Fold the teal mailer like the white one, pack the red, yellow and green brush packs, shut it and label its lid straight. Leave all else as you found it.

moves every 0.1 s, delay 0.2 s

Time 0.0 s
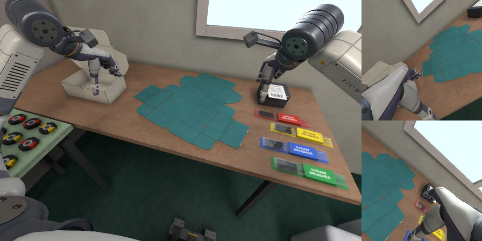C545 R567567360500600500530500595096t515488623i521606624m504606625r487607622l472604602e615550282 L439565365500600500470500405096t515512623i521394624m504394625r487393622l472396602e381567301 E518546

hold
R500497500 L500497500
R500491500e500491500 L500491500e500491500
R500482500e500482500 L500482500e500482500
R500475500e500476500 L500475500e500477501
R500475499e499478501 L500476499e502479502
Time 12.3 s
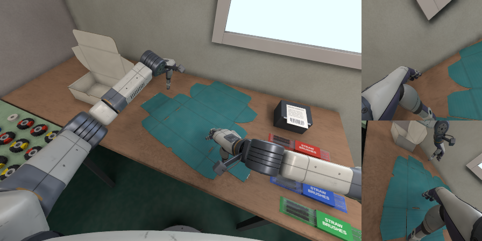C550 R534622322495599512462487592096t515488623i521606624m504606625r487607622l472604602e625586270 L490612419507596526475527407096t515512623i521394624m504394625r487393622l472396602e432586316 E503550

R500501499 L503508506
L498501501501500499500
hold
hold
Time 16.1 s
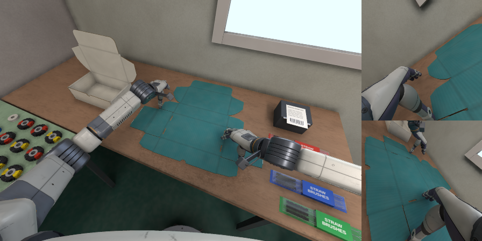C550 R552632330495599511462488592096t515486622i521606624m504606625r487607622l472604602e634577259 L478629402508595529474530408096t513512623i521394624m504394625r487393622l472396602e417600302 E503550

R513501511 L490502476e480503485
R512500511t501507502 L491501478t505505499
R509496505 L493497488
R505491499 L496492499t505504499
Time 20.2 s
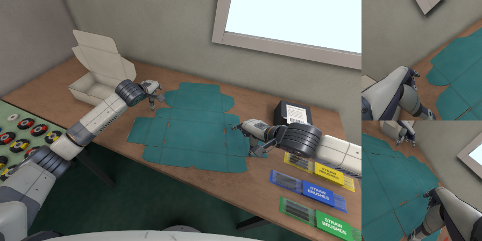C550 R560623334495599512462487592072t515488623i515606624m506544574r490540566l478539559e638568256 L472620391508596528474529408072t515512623i515394624m506456574r490460566l479461560e405599295 E503550

R501501493500490499500t500514497i500487499 L496503474499515502500t500485495i500512500
R501502492500489499500t500509492i500487490 L496503474498515502500t501488487i500511491
R501502493499489500500t501511484i500487485 L497503475498514502500t501490486i500512486
R501502493499489500500t501509486i501490485 L497503476498514501500t501488489i501511484
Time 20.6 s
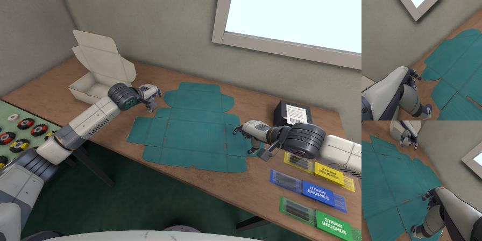C550 R560623332495599511452488587047t515505622i515590624m506544574r490540566l478539559e639566254 L471621382510596525458527413045t515493620i515409625m506456574r490460566l479461560e399597292 E503550

R501502493500490500500t501511491i501490492 L497503475498515501500t501488495i501510491
R501502493500490500500t501511496i501490497 L496503475498515502500t501493498i502510496
R501502493500489500500t501510499i501494500 L497503474498515502500t501495499i501506499
R502502493500489500500t500502500i501495500 L497503475498515502500t500500499i501505500
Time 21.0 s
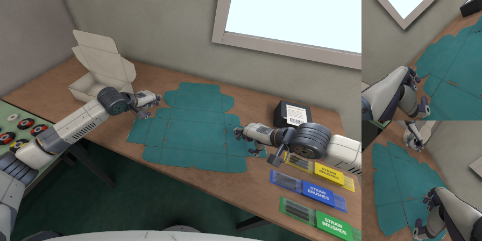C550 R561624328493599509439488578025t517519607i516574608m506544574r490540566l478539559e640563252 L470623371513597521440524424022t517478607i516425608m506456574r490460566l479461560e390593287 E503550

R501502493500490500500t500499500 L498503475498515502500i500504500
R501502493499490500500 L497503475498515502500t500499500
R501502493499489500500t500503500i500499500 L497503475498515501500t500497500
R501502493500489500500t500500499i500498500 L497503475498514501500t499500500i500502499
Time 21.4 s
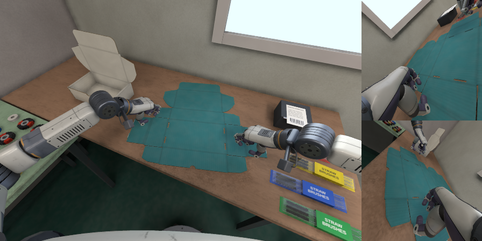C550 R561625325492599508428488568017t517524607i518568608m506544574r490540566l478539559e641561250 L469624360513598516424520438017t517476606i517432608m506456574r490460566l479461560e384588283 E503550

R501502493500489500500t500503499i500495499m500500499r500500499l501500499 L498503475498514502500t500497499i501505498m500500498r500500498l500499498
R501502493500490500500t500501499i500498499m501500500r499500500l501500500 L498503475498515502500t500499500i500501500m501500500r500501500l500499500
R501502493500490500500t500504499i500497498m500500499r500500499l500500499 L497503475498515502500t500497500i500502500m500500499r500500499l501500499
R501502493500489500500t500501501i499502501m500500501r500500501l500500501 L497503475498515502500t500500501i499498501m500500501r500500501l501500501
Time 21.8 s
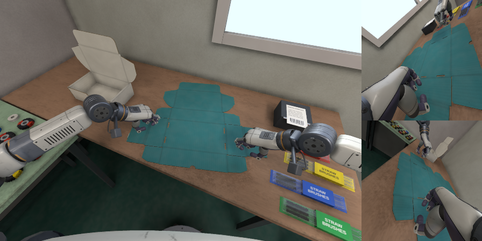C550 R562626322491599506418489555013t517526606i518564607m506543574r490540566l479539559e641560250 L468625349514599510412517455012t517473606i518436606m506457573r490460565l478461559e380584280 E503550

R501502493499489500500 L497503475498515502500
R501502493499490499500 L497503475498514502500l500500501
R501502493500490499500i500501500 L498503475498514502500i500499500e495494497
R501502494500490500500 L498503477498514502500
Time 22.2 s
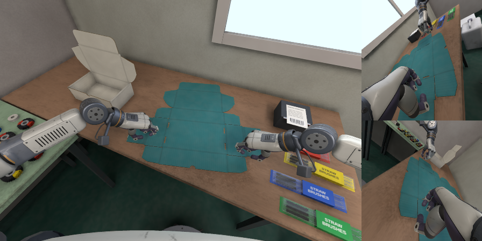C550 R562627319490599504410489542012t517528606i517566608m506543574r490540566l479539560e641560249 L467626338513599505404513476012t517472607i517434608m506457574r490460566l479461560e377582277 E503550

R501504495500492500500 L498504482499511501500
R501505497500495500500 L499506488499507501500
R500507498 L499508494
R500508500500499500500e499500504 L500508499
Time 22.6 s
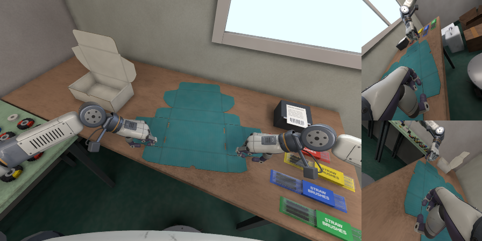C550 R563628317490599504405489530013t517527607i517566608m506543574r490540567l479539560e641561250 L466628329511599501401511493012t517473607i517433608m506457574r490460566l479461560e375580276 E503550

R500509500 L500509500
R500508500 L500508501
R500509500 L500509500
R500508500 L500508500
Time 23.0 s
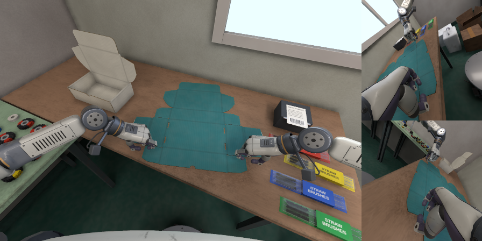C550 R563631316490599503405489529013t517527607i517566608m506543574r490540567l479539560e641561251 L466631328510599501401510494012t517473607i517433608m506457574r490460566l479461560e376581275 E503550

L500505500
hold
R500500500
hold
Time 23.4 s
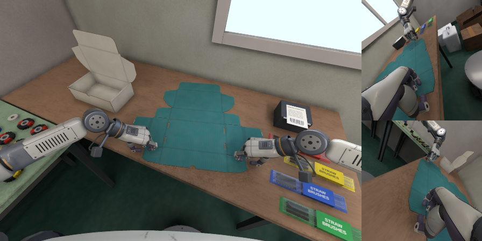C550 R563634317490599503405489529013t517527607i517566608m506543574r490540567l479539560e640562251 L466634328510599501401510494012t517473607i517433608m506457574r490460566l479461560e376583275 E503550

R500501500 L500500500
R500504500 L499504500500501500500
R499507499 L499508500
R499509499 L499509500
R498509499 L499509500
R496506500 L502506499
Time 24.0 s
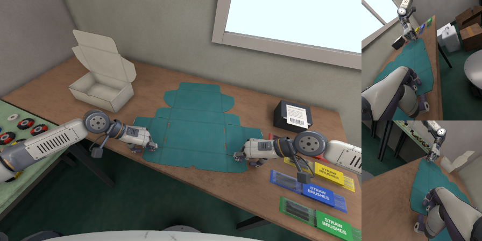C550 R562636316490599503405489529013t517527607i517566608m506543574r490540567l479539560e640563252 L465636328510599501401511495012t517473607i517433608m506457574r490460566l479461560e376583275 E503550

R494504501 L505503499
R492503501 L508503499
R492502501t501499501 L508503499t501501501
R494495501i499502501
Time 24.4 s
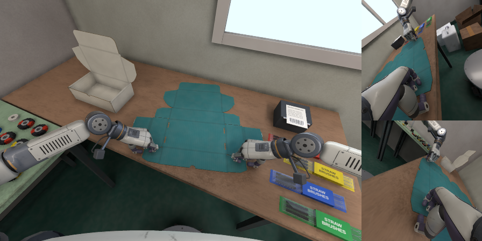C550 R561637317490599504405490529012t517528606i518565607m506543574r490540567l479539560e640564253 L466637328510599501401510495012t516472606i518434607m506457574r490460566l479461560e377584276 E503550

R493487501
R492481502t501502499 Lt502499500
R489478501
R481475502t501505497i500499500 Lt502498500
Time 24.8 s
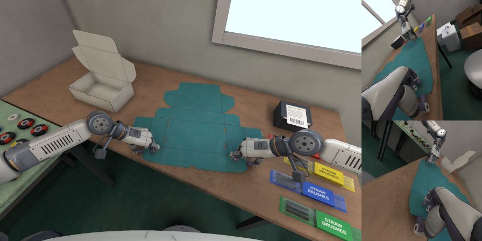C550 R559634317491599503405490529017t517524609i517567608m506543574r490540567l479539560e639564253 L467637328510600501401510495014t517474607i517433607m506457574r490460566l479461560e377585276 E503550

R473474503t501506496
R465480504t501508496 Lt502497500
R460489505t502508497
R460502506t502506499e487516531
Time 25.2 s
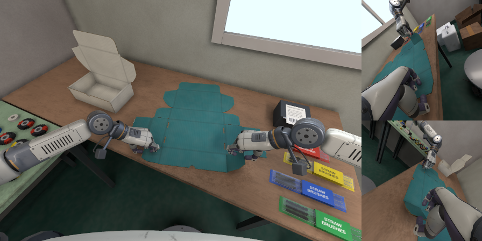C550 R552623318491599504405490529016t517524606i517567608m506543574r490540567l479539560e639563256 L467637328510600501401510495014t517475607i517433607m506457574r490460566l479461560e377585276 E503550

R463512505 Lt502496499
R468521504t501498503
R472524504t500498502 Lt502496500
R480529503t500497503
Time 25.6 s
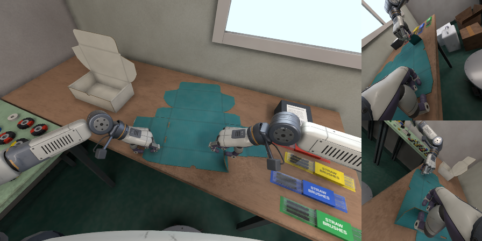C550 R536623319490599503405490529008t518532603i517566608m506543574r490540567l479539560e634569268 L468637328510599501401510495013t517474606i517433607m506457574r490460566l479461560e378585276 E503550

R487531502t499497503
R494521501t499497503 Li500500501
R499508500
Rt499497503
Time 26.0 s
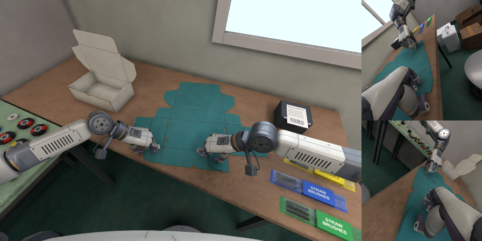C550 R529634321490599503405490529011t518529605i517566608m506543574r490540567l479539560e628578274 L468637328510599501401510495013t517473606i517433607m506457574r490460566l479461560e378585276 E503550

Rt500497504 Lt502497500
Rt500497504
Rt500496505 L503504499
L505502499
L505496499
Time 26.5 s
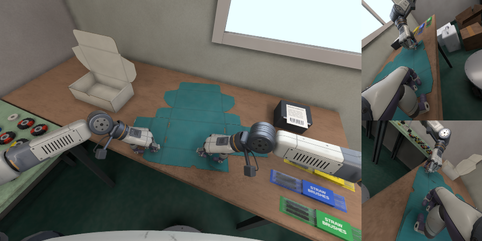C550 R529635321490599504405490529011t517529605i517566608m506543574r490540567l479539560e627578274 L468637328510599501401510495013t517473606i518433608m506457574r490460566l479461560e378585276 E503550

Rt500496505 L506488499i499500500
L508482499t503495499
Rt499496505 L511479498
Rt499495505 L517477497t503493497
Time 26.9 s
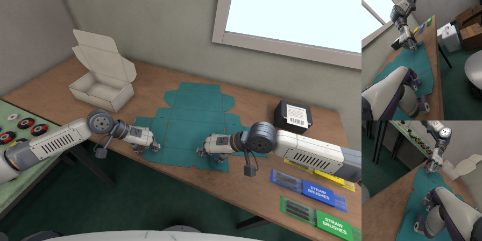C550 R529634321490599504405490529012t518528605i517566608m506543574r490540567l479539560e628578274 L468635328510599501401510495015t517475608i517433608m506457574r490460566l479461560e378584277 E503550

L525475496
L533479495t503491496
L538488494t503491497
L539500495t503492499e521511520
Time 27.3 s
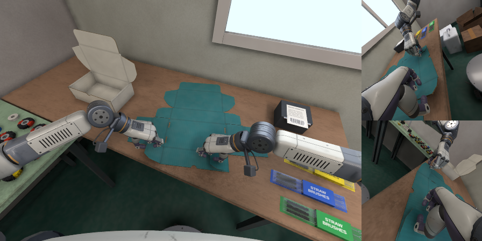C550 R529634321491599504405490529013t517527606i517566608m506543574r490540567l479539560e628578275 L474624328510599501401510495016t517476607i517433608m506457574r490460566l479461560e380583281 E503550

L536510495t502497502
Rt500494505 L532518496t502502504
L529523497t500504503
L524527498t499505502
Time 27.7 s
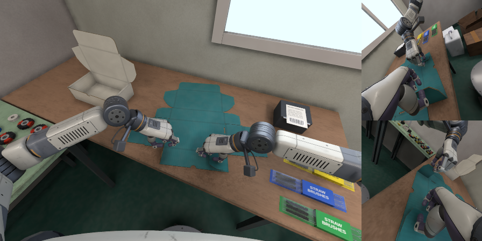C550 R528634321490599504405490529012t517528606i517566608m506543574r490540567l479539560e627578275 L488622325510600501401510495005t519465603i517433608m506457574r490460566l479461560e388587289 E503550

L518528499t499505503
Rt500494505 L510519500t499505502
R502505500 L503506500
R506491500t499493505 L496488502t499502500
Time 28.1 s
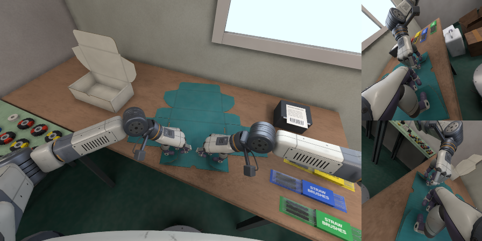C550 R528634321490599504405490529012t518528606i517566608m506543574r490540567l479539560e627578275 L498632324510599500401510495010t519470606i517433608m506457574r490460566l479461560e396595292 E503550

R511475499 L490475503
R516464498t500496501 L485467502t499501500
R520464497t500502498 L480466502
R524470503t500505496 L477471509t500499500
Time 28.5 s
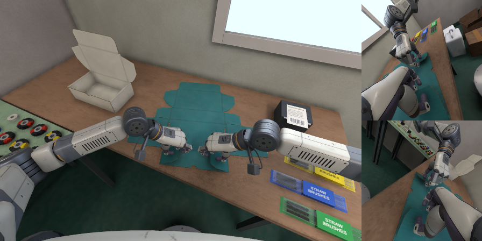C550 R531630320490599503405490529018t517523611i517566608m506543574r490540567l479539560e629575273 L497629324510599501401510495013t518474607i517433608m506457574r490460566l479461560e395593291 E503550

R527477511 L476478518t500499499
R528486525t500503498 L480487531
R526494536 L484495541
R525504540499500500500 L486503545
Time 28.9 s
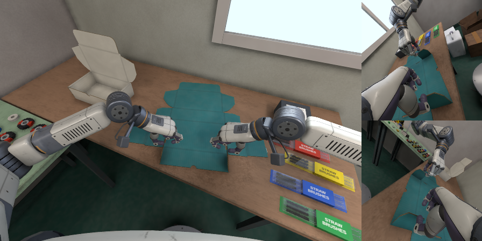C550 R540617322490599504405489529014t517526607i517566608m506543574r490540567l479539560e635567267 L488617328511599501401511495013t517473607i517433608m506457574r490460566l479461560e388586291 E503550

R526510541 L485509546
R525512539e493504513 L485512544
R525512539e492504515 L485512544
R526512539 L485511545
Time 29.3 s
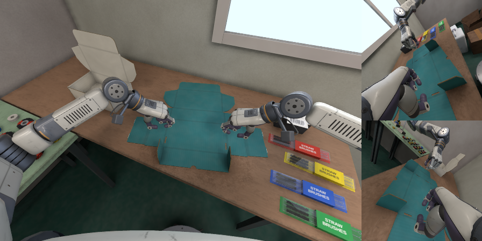C550 R551617337490599503405489529013t517527607i517566608m506543574r490540567l479539560e633568270 L481617346511599500401511495013t517473606i517433608m506457574r490460566l479461560e391584295 E503550

R526512539 L485512545
R525512539 L486513544
R523515538 L487515542
R515525534 L493524536e526498517
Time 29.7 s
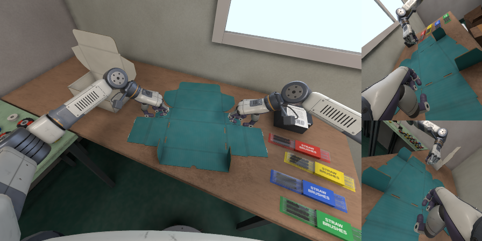C550 R562622354490599502405489529013t517527607i517566608m506543574r490540567l479539560e629570277 L475622365511599500401511495013t517473606i517433608m506457574r490460566l479461560e398585301 E503550

R507532527 L500532528
R503524516 L502524516
L501509506
hold
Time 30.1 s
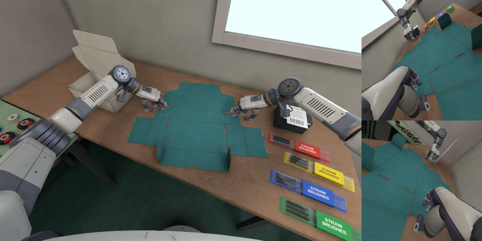C550 R569632368489599502405489529013t517527607i517566608m506543574r490540567l479539560e620576286 L472632380511599500401511495013t517473606i517433608m506457574r490460566l479461560e410585308 E503550

hold
hold
hold
R500501501 L500502500
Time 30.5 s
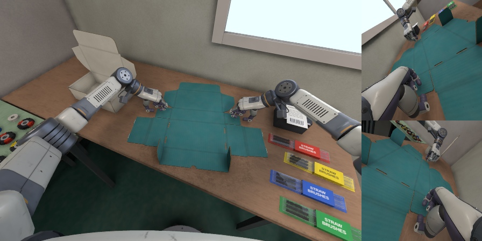C550 R569634370490599503405490529013t517527607i517566608m506543574r490540567l479539560e619577288 L472634382511599501401511495013t517473606i517433608m506457574r490460566l479461560e412585310 E503550

L500501500
hold
L500500501
hold
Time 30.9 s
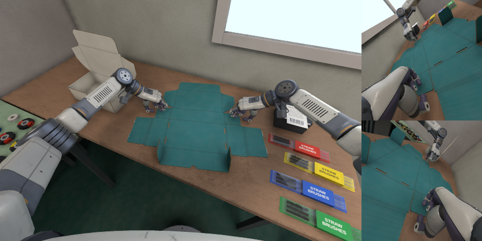C550 R569634370490599503405490529013t517527607i517566608m506543574r490540567l479539560e619577288 L472634382510599501401510495013t517473606i517433608m506457574r490460566l479461560e412585309 E503550

hold
R500504500 L500504500
R500508501 L500508500
R500510502 L500510500
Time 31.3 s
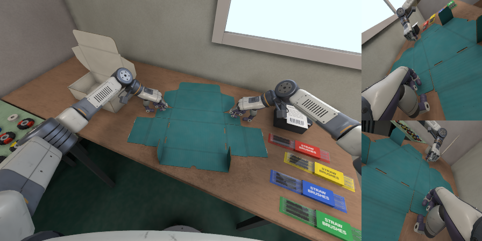C550 R569634370490599503405490529013t517527607i517566608m506543574r490540567l479539560e619577288 L472634382510599501401511495013t517473606i517433608m506457574r490460566l479461560e412585309 E503550

R500509502 L500509500500499500500
R497506501 L502505500
R494505501 L505504499
R492504501i500501500 L508504500
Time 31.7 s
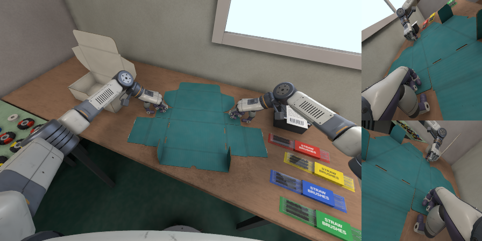C550 R569637371490599503405489529013t517527606i517566608m506543574r490540567l479539560e618578289 L472637382511599501401511494013t517473606i517434607m506457574r490460566l479461560e413587309 E503550

R492503501t501501500 L508504500t500500501i500499501
R493496501
R493488501t501501500e502493502 L504504499
R491481502e503490502
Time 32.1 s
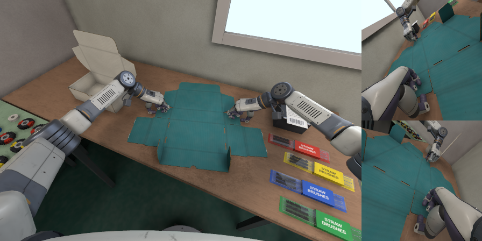C550 R567637371490599503405490529014t517526607i517567608m506543574r490540567l479539560e617579289 L474637382510599501401510494013t517473606i517434607m506457574r490460566l479461560e413587310 E503550

R487478502t501503498e502491503 Lt500499501i499498501
R480476502e500491505
R473475503t501505497
R465481504t502506497 L503505500t501498500i500499500
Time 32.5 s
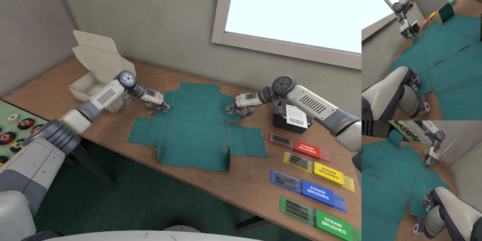C550 R565629372491599503405490529016t517524608i517567608m506543574r490540567l479539560e618575290 L474637382510599501401510494013t517474607i517434608m506457574r490460566l479461560e413587310 E503550

R461491505t501506498
R460503505t501505499
R463513505t501502501 Lt502497500
R468522504t501498503
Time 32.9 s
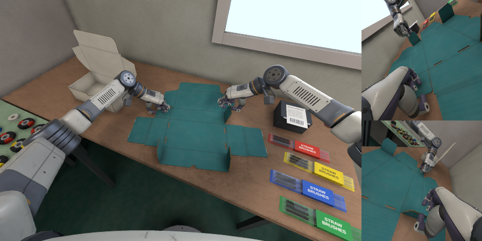C550 R552620373490599503405490529010t518531602i517567608m506543574r490540567l479539560e616572294 L474637382510599501401510494014t516474607i517432608m506457574r490460566l479461560e414587310 E503550

R471526504t500497503e483510510 Li500501500
R479530503t500497503 Lt501498500
R486531502t499497503 Lt500496499i500503499m500500499r500500499l500500499
R494522501t499497502 Li500504499m500500497r500500497l500500497
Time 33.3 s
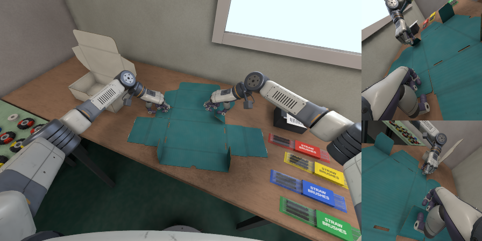C550 R538629374490599503405490529010t518530605i517567608m506543574r490540567l479539560e608576299 L474637382510599501401510494014t517474606i517433608m506457574r490460566l479461560e414587310 E503550

hold
Lm500500497r500500497l501500497
Rt500498502 Lt501497500i500499500m500500497r500500497
Rt500498503 Lt501498500r500499498l500499498
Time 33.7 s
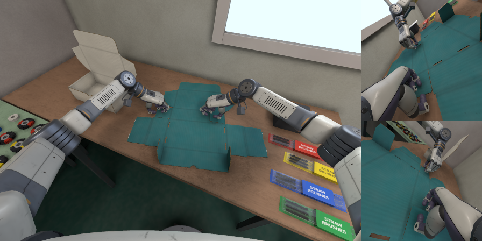C550 R536635375490599503405490529012t517528605i517567608m506543574r490540567l479539560e605579300 L474637382510599501401510494012t516473606i518436607m506457571r490460563l479461557e414587310 E503550

L504504500t501499500i500498500l500499499
Rt500497503 L505503500t501500500m500500501r499499501l500500501
L506496499m500500502
L507488499t501501501i500499501m500500506r500501505l500501504
Rt499498503 L508482500r500501503
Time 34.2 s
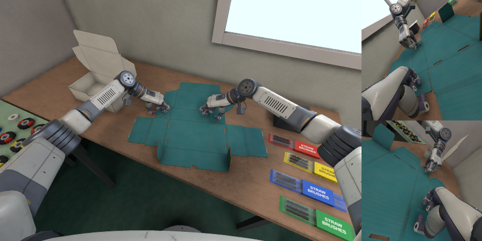C550 R536635375490599503405490529013t518528606i517567608m506543574r490540567l479539560e605579300 L474637382510599501401510494012t517472606i518434607m506457569r490459561l479460555e414587310 E503550

L511479499t501498499r500500502l500500502
L518477498r500500501l500500501
L525476497t502496497
L533480496e509492508
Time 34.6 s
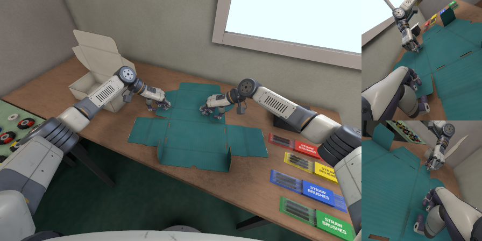C550 R536634375490599503405490529013t518527606i517567608m506543574r490540567l479539560e605579300 L476631382510599501401510494015t517475608i518434608m506457574r490460565l478461559e413585310 E503550

L538488496t502495498e513494509
L539501495t501497499
L537511496
L533521497
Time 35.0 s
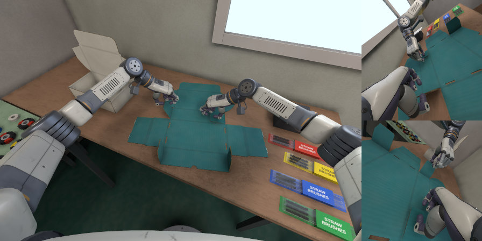C550 R536635375490599503405490529013t517527606i517567608m506543574r490540567l479539560e605579300 L487621381510599501401510494012t517472604i518434608m506457575r490460566l478461560e416581314 E503550

R500506501 L528528497t501504504
L522534498t500506506
L518530499t500504504
L510519500t500503504
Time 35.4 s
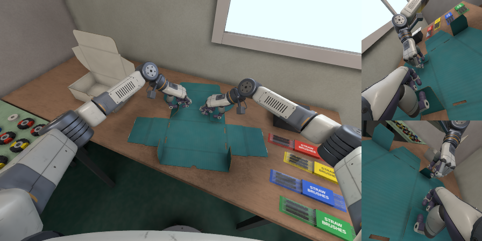C550 R536634375490599503405490529013t517527606i517567608m506543574r490540567l479539560e605579300 L501626379510599501401510494009t518470603i518434608m506457575r490460566l478461560e424584315 E503550

R501503500 L503506500t500503502
R504489500 L495487502t499502501
R509473499 L490474502
R516462498 L483464503t499500500
